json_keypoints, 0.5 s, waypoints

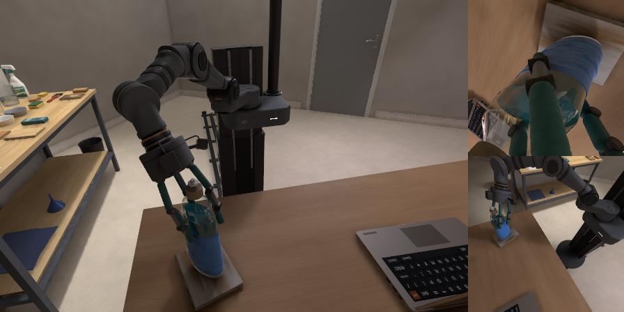R 703 -233 160, 36 34 -87, -20 -88 -43, 70. Camera 1109 -215 572, -85 12 -51, 17 98 -5
{"arm": {"points": [660.3, -273.7, 264.1, 712.4, -193.1, 178.9, 694.2, -272.8, 140.4]}}

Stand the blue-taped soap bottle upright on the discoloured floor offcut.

{"arm": {"points": [659.4, -273.3, 254.3, 710.8, -196.8, 167.4, 694.6, -268.6, 132.6]}}
